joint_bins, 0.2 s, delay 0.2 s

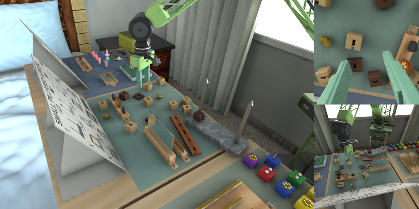R joints 6 46 83 1 53 26, 963 -93 127, -3 2 -100, 54 84 0, 49. Torso joints 573. Base. Camera 957 686 585, -6 -80 -59, -100 4 4

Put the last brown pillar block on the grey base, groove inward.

132 134 120 139 133 165 119 128 128 128 128
